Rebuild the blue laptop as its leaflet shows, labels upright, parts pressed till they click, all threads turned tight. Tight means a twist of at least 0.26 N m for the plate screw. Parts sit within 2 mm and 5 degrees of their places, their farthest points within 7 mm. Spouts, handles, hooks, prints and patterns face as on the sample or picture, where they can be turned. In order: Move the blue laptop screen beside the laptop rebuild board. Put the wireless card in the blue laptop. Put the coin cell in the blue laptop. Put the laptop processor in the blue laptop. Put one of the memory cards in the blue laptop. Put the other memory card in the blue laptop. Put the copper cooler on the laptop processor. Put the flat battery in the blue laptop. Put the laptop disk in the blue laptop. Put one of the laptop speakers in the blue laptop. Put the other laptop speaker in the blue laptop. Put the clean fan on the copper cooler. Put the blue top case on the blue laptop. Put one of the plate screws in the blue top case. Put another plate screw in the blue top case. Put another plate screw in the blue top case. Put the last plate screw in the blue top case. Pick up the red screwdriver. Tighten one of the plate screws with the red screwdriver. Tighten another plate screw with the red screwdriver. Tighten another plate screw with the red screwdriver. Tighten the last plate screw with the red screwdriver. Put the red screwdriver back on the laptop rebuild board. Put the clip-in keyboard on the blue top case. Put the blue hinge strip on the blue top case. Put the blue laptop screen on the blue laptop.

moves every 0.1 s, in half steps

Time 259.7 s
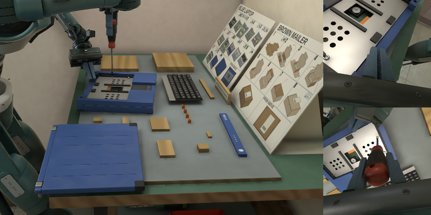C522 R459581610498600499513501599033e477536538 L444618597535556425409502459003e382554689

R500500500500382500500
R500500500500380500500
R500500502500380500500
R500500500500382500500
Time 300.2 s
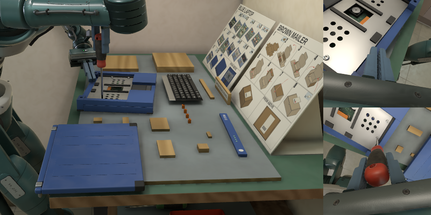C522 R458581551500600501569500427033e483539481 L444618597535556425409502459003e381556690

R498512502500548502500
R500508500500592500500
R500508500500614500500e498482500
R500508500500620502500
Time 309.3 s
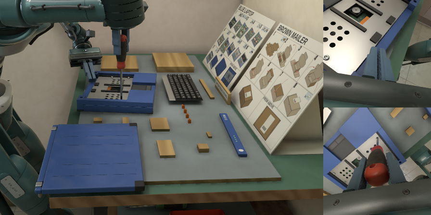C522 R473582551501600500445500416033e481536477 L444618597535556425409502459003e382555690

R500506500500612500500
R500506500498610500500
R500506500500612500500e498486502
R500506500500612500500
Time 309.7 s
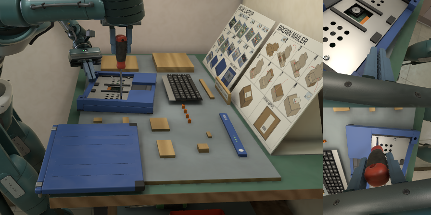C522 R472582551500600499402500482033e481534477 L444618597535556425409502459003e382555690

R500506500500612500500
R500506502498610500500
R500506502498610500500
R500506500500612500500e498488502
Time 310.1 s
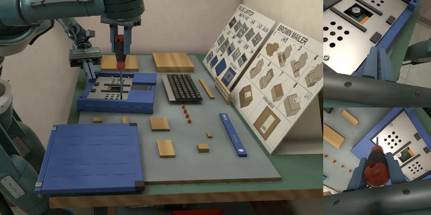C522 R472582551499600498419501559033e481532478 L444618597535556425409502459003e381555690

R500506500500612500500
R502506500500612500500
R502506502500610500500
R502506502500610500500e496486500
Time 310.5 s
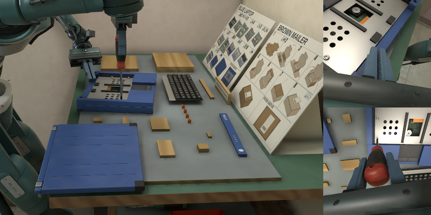C522 R472582551499600499488501599033e480530477 L444618597535556425409502459003e382555689

R502504502500612500500
R502504500500612500500
R502504500500610500500
R502504500500610500500
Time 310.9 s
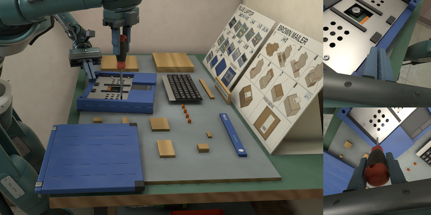C522 R473582551498600500563501577033e480527476 L444618597535556425409502459003e381555690

R502504500500604500500e496484500
R502504500498566500500
R500504500498526500500
hold
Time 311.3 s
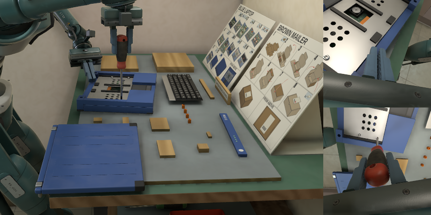C522 R473582551498600500593501538033e479524476 L444618597535556425409502459003e382555690

R500504500500500500500
hold
R502496500500496500500
R500490500500484500500
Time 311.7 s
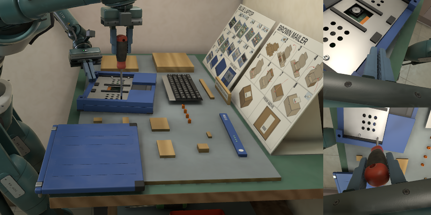C522 R473582551498600501592501538033e479524476 L444618597535556425409502459003e382555690

R500490502500446500500
R500494502500406500500
R500500502498386500500
R500500500500382500500
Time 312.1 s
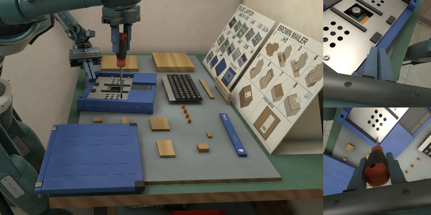C522 R473580552498600499556501583033e480526477 L444618597535556425409502459003e382555690

R500500500500380502500e502508500
R500500498500380500500
R500500500500382500500
R500500500500382500500
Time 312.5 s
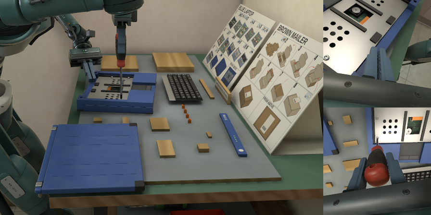C522 R472580551499600499472501596033e480529477 L444618597535556425409502459003e381555690

R500500500500382500500
R500500500500382502500
R500500500500382502500
R502498500500380500500e502510498
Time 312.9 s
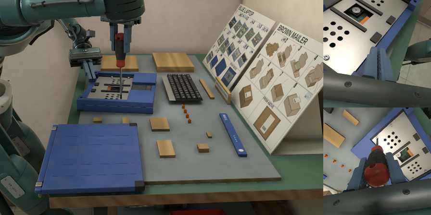C522 R472580551499600498408500540033e481533478 L444618597535556425409502459003e381555690

R502500498500380500500
R502500498500382500500
R502500500500382502500e500508498
R502500500500382502500
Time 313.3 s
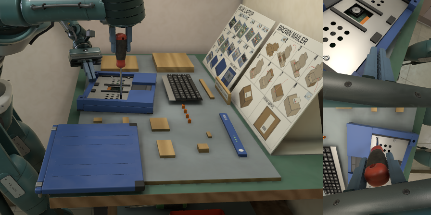C522 R472580551500600499411500455033e481535478 L444618597535556425409502459003e382555690

R502500500500382500500
R502500500500382500500
R502500500500382502500
R502498502500380502500e500506498
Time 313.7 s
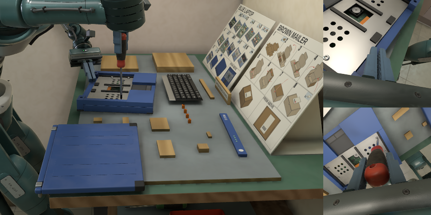C522 R473580551500600500477500403033e482538477 L444618597535556425409502459003e381555690

R502500502500380500500
R502500502500390500500
R500500502500430500500
R502500500500474500500
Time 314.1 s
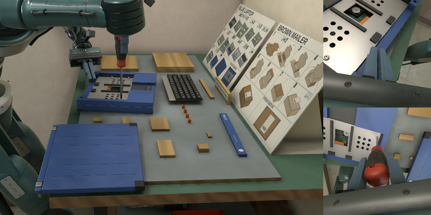C522 R473580551500600501548501412033e482540478 L444618597535556425409502459003e381556690

hold
hold
R500508502
R500514502500508500500
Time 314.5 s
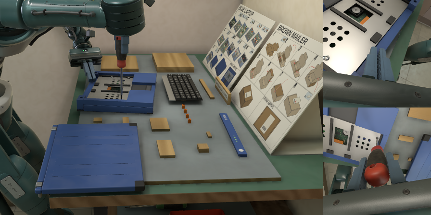C522 R473581551500600501550500413033e482540477 L444618597535556425409502459003e381556690

R500512502500548500500
R500506500500592500500
R500506500500616500500e500492500
R500506500500620502500
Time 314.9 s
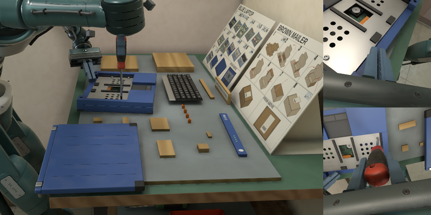C522 R473582551501600500496500400033e482539478 L444618597535556425409502459003e382555690

R500506500500620502500
R500506500500622500500e498488496
R498506500500622500500
R500506500500622500500
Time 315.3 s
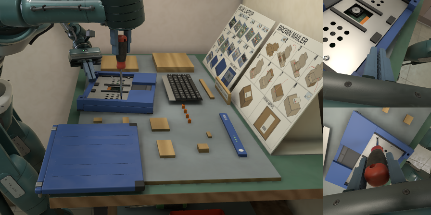C522 R473582551501600499420500440033e481537478 L444618597535556425409502459003e382555690

R500506500500620502500
R500506500500620502500
R498506502500620500500e498486498
R498506502500622500500
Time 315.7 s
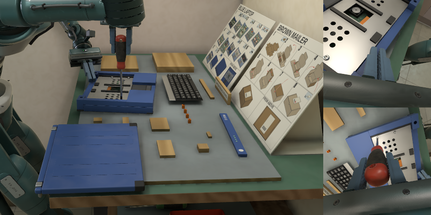C522 R472582551500600499403500522033e481535477 L444618597535556425409502459003e382555690

R500506502500622500500
R500506502500620502500
R500506502500620502500
R500506502500622500500
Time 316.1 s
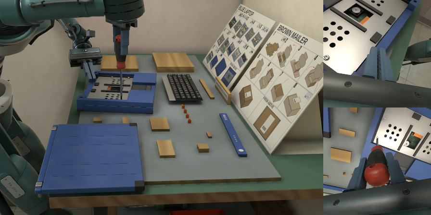C522 R472582551499600499456501590033e481532477 L444618597535556425409502459003e382555690

R500506502500622500500e496486496
R500506500500620500500
R502506500500620502500
R502506500500620502500
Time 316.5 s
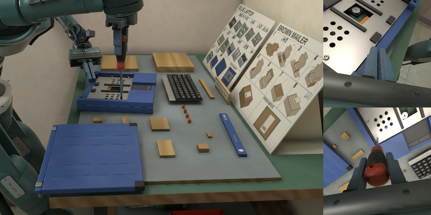C522 R472582551498600500541501591033e480530477 L444618597535556425409502459003e381555690

R502506502500620500500
R500504502500612500500e496484498
R500498500500568500500
R500490500500514500500
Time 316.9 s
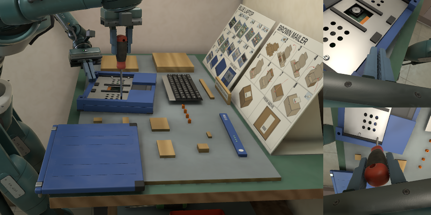C522 R472582551499600500591501541033e480527476 L444618597535556425409502459003e382555690

R500490500500452502500
R500494502500406502500
R500500502500386500500
R500500500500382500500
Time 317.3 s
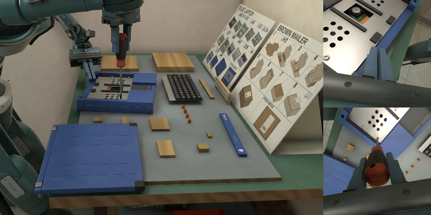C522 R472581552498600500555501583033e480529477 L444618597535556425409502459003e382555690

R500500500500382500500e504512502
R500500500502382500500
R500500500502380500500
R500500498500382500500
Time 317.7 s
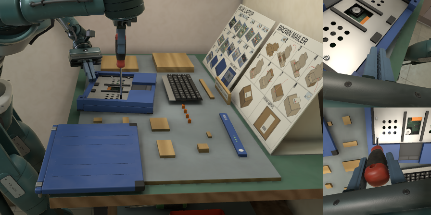C522 R472581551498600499482500598033e481532477 L444618597535556425409502459003e382555690

R502500500500382500500e502506502
R502500500500380500500
R502498500500382500500
R500500500500382500500
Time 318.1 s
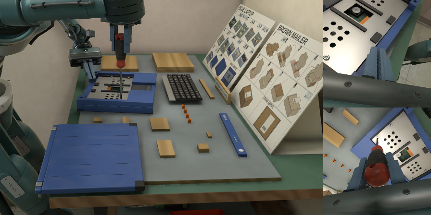C522 R472581551499600499408500540033e481534478 L444618597535556425409502459003e382555690

R500500500500380502500
R502500500500380502500
R502500500500382500500e500506498
R502500500500382500500
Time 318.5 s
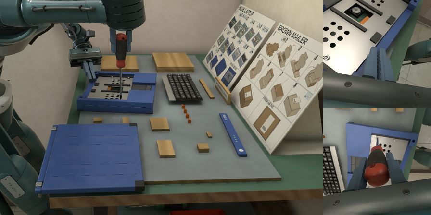C522 R472581551500600499411499455033e482537478 L444618597535556425409502459003e382555690

R502498500500382500500
R502500500500382502500
R502500500500380502500
R502500502500380500500e500506496
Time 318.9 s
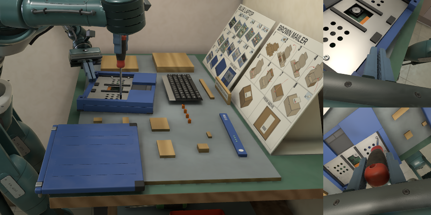C522 R473581551500600499477499403033e482539478 L444618597535556425409502459003e382555690

R502500502500382500500
R502500502500390500500
R502500502500430502500
R500500500500474500500
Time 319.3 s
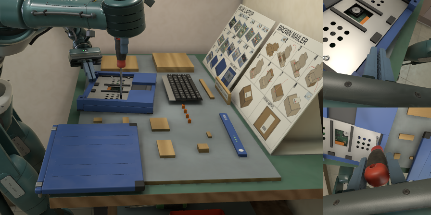C522 R473581551500600500548500412033e482541478 L444618597535556425409502459003e382555690

R500500500
hold
hold
R502506502
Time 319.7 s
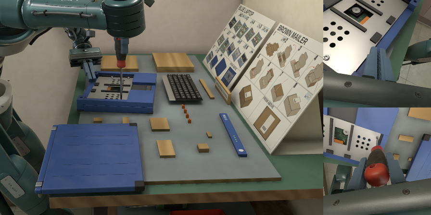C522 R473581551500600500550500413033e482541478 L444618597535556425409502459003e382555690

R502514502500506500500
R502512502500548500500
R500506500500594502500
R502506500500616502500
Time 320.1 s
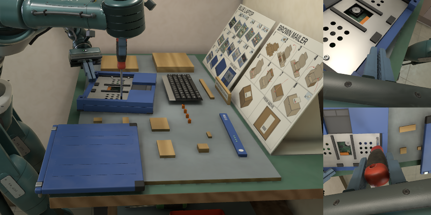C522 R473582551500600500507500400033e482541478 L444618597535556425409502459003e382555690

R500506500500620500500e499488494
R500506500500620500500
R500506500500620500500
R500506500500622500500
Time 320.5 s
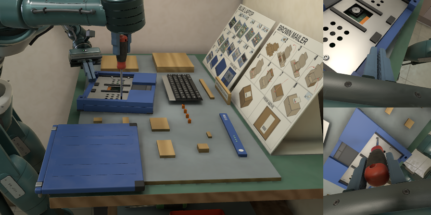C522 R473582551500600499428499431033e482539478 L444618597535556425409502459003e381555690

R500506500502620500500
R500506500502620500500
R500506500500622500500
R500506500500622500500e498490498
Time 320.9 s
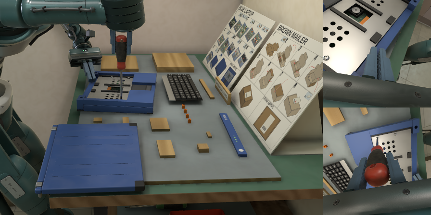C522 R473582551499600499401499512033e482538478 L444618597535556425409502459003e381555690

R500506500500622500500
R500506500500620500500
R500506502500620500500
R500506502500620500500e497486494
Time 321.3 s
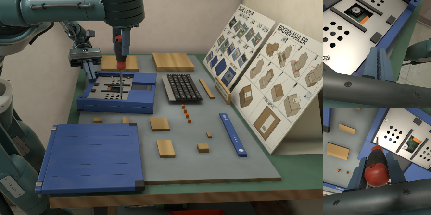C522 R472582551498600499446500584033e481535477 L444618597535556425409502459003e382555690

R500506502500622500500
R500506502500622500500
R500506502500622500500
R500506502500620500500
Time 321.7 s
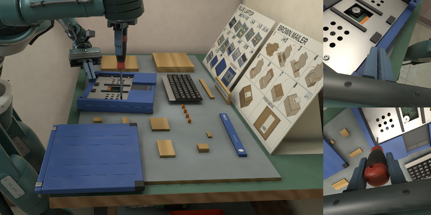C522 R472582551499600500531501595033e481533477 L444618597535556425409502459003e382555690

R502506502500622500500
R502506502500622500500e497484494
R502504500502612500500
R502498500502568500500
